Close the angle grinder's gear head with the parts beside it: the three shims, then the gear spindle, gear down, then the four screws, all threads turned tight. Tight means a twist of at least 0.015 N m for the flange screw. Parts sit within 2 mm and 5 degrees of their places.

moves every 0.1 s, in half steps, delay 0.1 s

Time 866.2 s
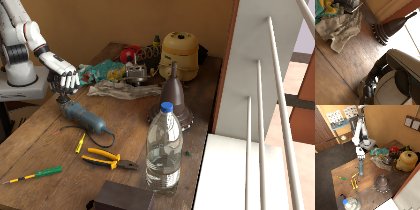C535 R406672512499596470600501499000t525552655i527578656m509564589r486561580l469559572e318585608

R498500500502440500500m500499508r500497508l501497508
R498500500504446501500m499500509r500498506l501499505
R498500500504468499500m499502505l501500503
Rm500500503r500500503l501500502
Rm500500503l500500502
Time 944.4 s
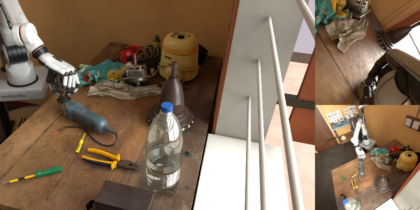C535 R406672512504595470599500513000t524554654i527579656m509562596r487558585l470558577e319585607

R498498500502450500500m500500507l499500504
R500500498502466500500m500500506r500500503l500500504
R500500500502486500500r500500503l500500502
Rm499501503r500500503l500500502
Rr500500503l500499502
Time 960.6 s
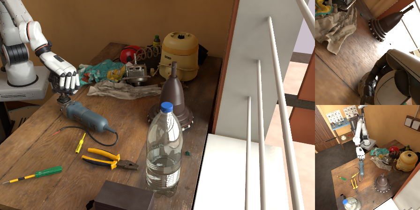C535 R406672512495596472598500480000t524556655i526577657m509561594r486558584l470558575e317584611

Rt501503499i501498499m500500499r500500499l501500500
Rt500499500i500501500m500500503r500499502l500499502
R500500502500486500500
R498500501500468500500t500498500i500502500m500500502l500500501
R498500500500458500500t500498500i500502500m500500502r500500502l501500502
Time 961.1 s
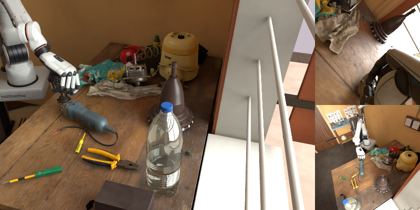C535 R406672512498596471600500492000t524555655i526578657m509561596r487557585l470557576e317585610

R500498500500456500500m500500502r500500502
R500498500500454500500i499501500m500500502r500500502l500499502
R498500501502454499500m500500503r500500503l500499502
R498500501504466499500m500499504r499501505l500499502
Rm499499504l500500502
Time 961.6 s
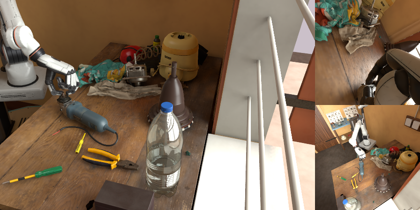C535 R407672512509596472595500531000t524553655i526580657m510561600r486557590l470556580e321586602

Rm499500503r500500503l500500502
R500500500500500500500m500501503r500500502l500500502
Rl500500503
Rm500502503r500500501l501500503
Rt501505500i501495500
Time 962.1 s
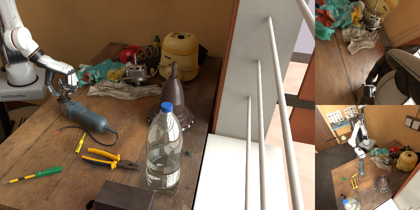C535 R407672512510596473595500533000t524553655i526581657m509561604r486557593l469556584e321587601

R500498502500502500500
R501498502500514500500t500504500i500495500
R501500502500532500500t500500499i500499499
R502500500500542500500t500503498i500497498m500500498r500500498l500500498
R502500500498546500500t501505497i501495497m500499495r500500496l500500496
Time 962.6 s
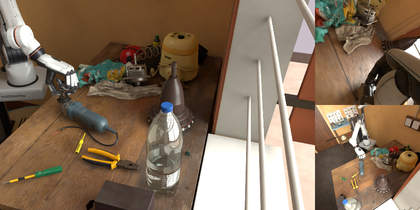C535 R407672512504596472599500513000t524555655i526577657m509562605r486557593l470556584e319585606

R500500500498546501500t501506497i501495497r500500496l501500496
R500500502498546501500m500500495r500500496l501501496
R500500502498534500500m500500495r500500496l501501496
Rm500500496r500500496
Rm500500496r499501496l500501497
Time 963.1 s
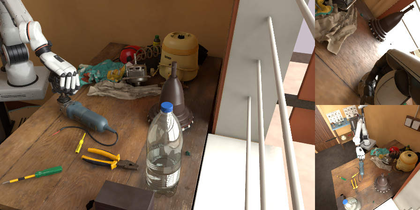C535 R406672512494596472598500480000t524555655i526577656m509562596r487557586l470557577e317584611

R500498502498500500500m500500496r499501496l500501497
Rm500500496r500501496l500501497
Rm500501496r500501497l500501497
R500498500i501495498
Rt501503499i501497499m500501500l500501500
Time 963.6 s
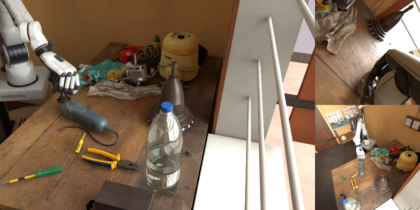C535 R406672512494596472598500480000t524555655i526577656m509563590r486558581l469559573e317584612

R500500500500498500500t499500500i500501500m500499502r500499501l500499502
R500500502500486500500t500499500
R498500501500470500500t500498500i500502500r500500501
R498500501500458500500
R500500502502454500500i499502500m500500505r500500504l501499503
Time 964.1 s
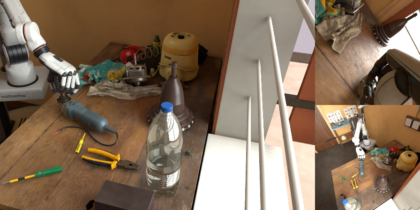C535 R406672512500596470600500500000t524554655i527579656m509562592r486558582l469558575e318585609

R500498500502454500500m500500506
R498500500502454499500m500500508r500500505l501498504
R498500501502466499500m499500507r500500506l501498504
Rm499499504r500500506l501498504
Rm500500503r499500503l500500502
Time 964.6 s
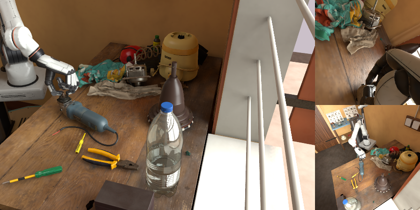C535 R407672512510596472595500532000t524553655i526581657m509561602r486557591l470555581e321586602

Rm500501503r499500502l500500502
Rr500500502l500501503
Rt500505500i500495500r500500502
hold
R500498500500514500500i501495500
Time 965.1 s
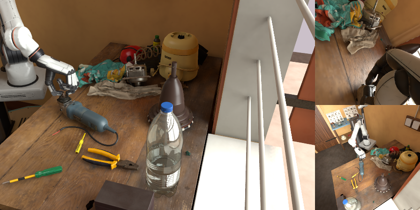C535 R407672512509596473595500531000t524556655i526578657m509561605r486557594l470556585e321586601

R502500500500532500500t500500499i500499499
R502500500498542501500t501503498i501497498m500500498r500500497l501500498
R502500500498546501500t501505497i501495497m500500495r500500496l501501496
R500500502498546500500r500500496
R500500502498546500500t502507497m500500495r500500496l501501496
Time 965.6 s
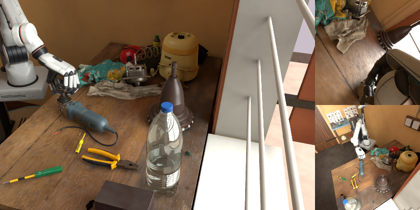C535 R406672512498596472600500494000t524556655i527577657m509562601r486557590l470556581e318585609

R500500500498534500500m500500496r500500496l501501497
Rm500500496r500501496l501501497
Rm500500496r500501496l500501497
R500500502m500500496r500501496l500500497
Rl500500498
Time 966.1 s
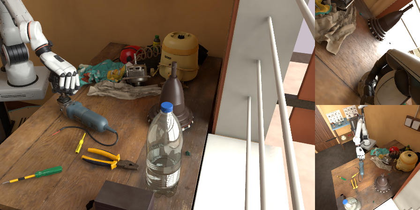C535 R406672512494596472598500479000t524556655i527577657m509562594r486558584l470558576e317584612

Rt501503499i500498499m500500499r500500499
R500500502500498500500t500499500i500500499m500500502r500500502l500500502
R500500502500486500500i500501500
R498500501500468500500t500498500i500502500m500500502
R498500500500458500500t500498500l501500500
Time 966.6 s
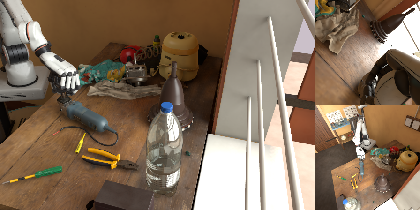C535 R406672512497596471600500491000t524555655i526578656m509562595r486558585l469558577e317585610

R498498500500454500500t500498500
R498498500500454498500
R498498500502454499500i500501500m500500503r500500503l500500502
R500500500502466500500m500500507r500498504l500499502
R500500500502486500500m500500507r500498504l500499502
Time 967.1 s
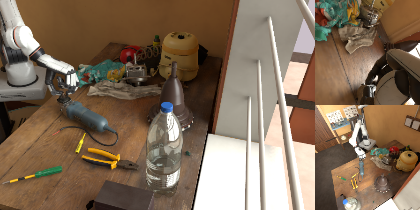C535 R407672512509595472595500531000t524553655i526580657m509561599r486557588l469557579e321586602

Rt501500500m500500503r499500503l500500502
Rm499500503r500500503l500500502
Rl500500502
Rm500500503r500500503l501498504
Rt500505500i500495500
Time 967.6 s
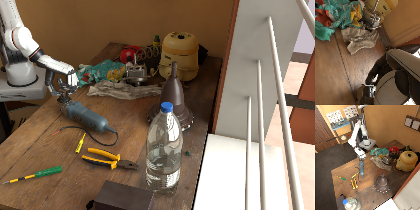C535 R407672512509596472595500532000t524553654i526580657m509561605r486556592l469556582e321586601

R500498502500502500500
R500498502500514500500t500504500i500495500
R500500500500532500500t500500499i500499499
R502500500500542500500t501503498i501497498m500501498r500501498l500501498
R500500500498546500500t501505497i501495497m500499495r500500496l501501496
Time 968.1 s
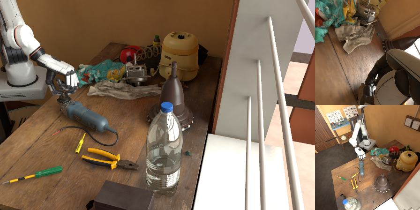C535 R407672512503596472599500512000t524555655i526577657m509561605r486557593l470555584e319585606

R500500502498548501500t501506497m500500495r500500496
R500500502498548501500i501494497m500500495r500500496l501501496
R500500500498534500500m500500495r500500496l501501497
R500498500496514499500m500500496r500501496l501501497
Rm500500496r500501496l500501497
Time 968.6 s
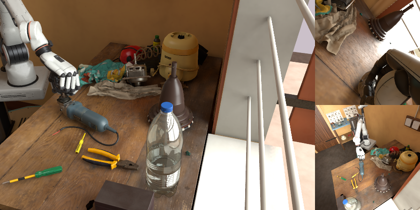C535 R406672512494596473597500478000t524555655i527577656m509561596r486557586l470557578e317584612

Rm500500496r500501496l500501497
Rm500500496r499501496l500501497
Ri500495498
R500500502500498500500t501503499i500498499m500501500r500500499
Rt500499500i501500500m500500502r501499502l500499502
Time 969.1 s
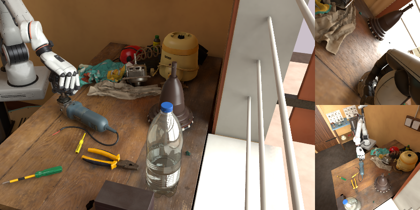C535 R406672512494596472598500479000t524555655i526577657m509562592r486558582l470559574e317584612

R498500501500486500500i501501500
R498500501500468500500t500498500i500502500l500500501
R498500501502456500500
R498498501502454499500i499502500m500500502r500500501l501500501
R498498500502452499500m500500503r499500502l501499502
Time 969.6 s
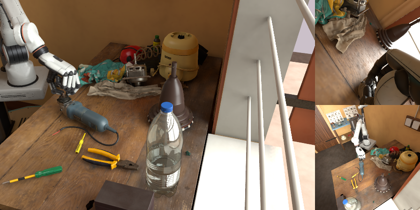C535 R406672512502596471600500508000t524553655i526579657m509561594r487557584l469558576e318585607

R498500500502452499500m500500506r499499503l500499502
R500500500502466500500m500500503r500498504l500499502
R500498500502484500500m500500503r500500503l500499502
Rm499500503r500500503l500500502
Rr500500503l500500502
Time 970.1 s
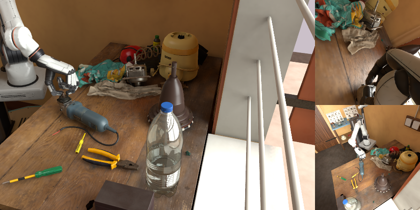C535 R407672512509596473594500533000t524553655i526580657m509561600r486556589l469556579e321587601

Rt500501500m500501506r499501505l501499505
R500500502500502500500t500505500i500495500l501499505
Rm500501503
R500498502500514500500t500499500i500495500
R500500500500534500500t500501499i500499499
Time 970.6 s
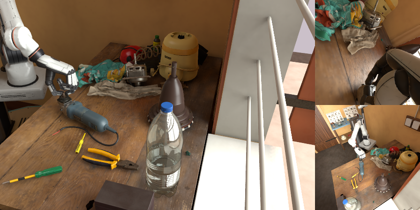C535 R407672512508596473596500528000t524555655i526577657m509562605r486557594l470556585e321586602

R502500500498544500500t501504497i501497497m500500497r500501497l500500498
R500500500498546500500t501507497i501496497m500499495r500500496l501500496
R500500502498548501500t501506497m500500495r500500496l501501496
R500498502498548501500m500500495r500500496l501501496
R501498502498536500500m500500496r500500496l501501496
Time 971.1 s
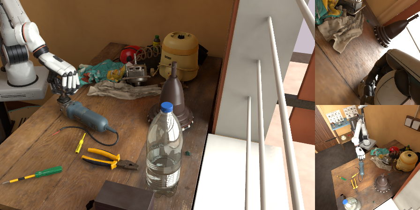C535 R406672512495596473599501484000t524556654i526577656m509562599r486557589l470557580e317585611

R500498500m500500496r500501496
Rm500500496r500501496l500501497
R500498500498500500500t502506497m500500496r500501496l500501497
Rm500500496r500501496l500501497
hold
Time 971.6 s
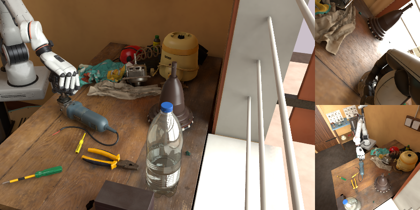C535 R406672512494596472597500477000t524556655i526577656m509562592r486558582l470558575e317584612

R500500502m500501497r500502498l500501498
Rt500503499i500498499m500501499r500501499l500500499
R500500502500498500500t499500500i500499500m500500502r500499501l500500501
R498500501500486500500t500499500i500501500m500499502
R498500501500470500500t500498500i500502500
R498500501500456500500
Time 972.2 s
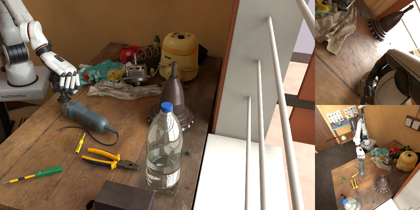C535 R406672512496596471599500485000t524555655i526578656m509562592r486558582l469559574e317585611

R498498501500452500500m500500502r500500501l501499501
R498498500502452499500i500501500m500501505r500499503l501497504
R498500500504452499500m500500506l500499503
R498500500502462499500r499501506l500499502
Rm500500503r499500506l500500502
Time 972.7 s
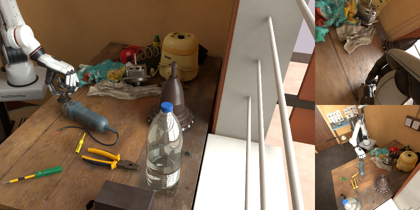C535 R407672512509595472596500529000t524554655i526580656m509562598r486557585l469557577e321586602

Rm499500503r500500506l501500502
Rt501500500m499500503l501500502
Rm500500503r500500503l501500502
Rt500505500i500495500m500500505l501499505
Rt500505500
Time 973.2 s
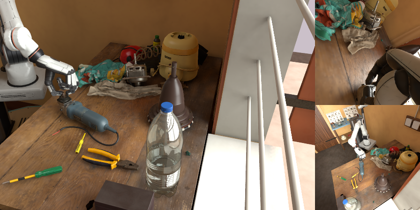C535 R407672512510596473594500533000t524554655i526580657m509561602r486557593l470556581e321586601

R501498502500512502500t500504500i500495500
R502500500500532502500t500501499i500499499
R502500500500544500500t501503497i501497497m500501498r500500497l500500498
R500500500498548500500t501505496i501495496m500500495r500500496l501500496
R500500502498550500500r500500496
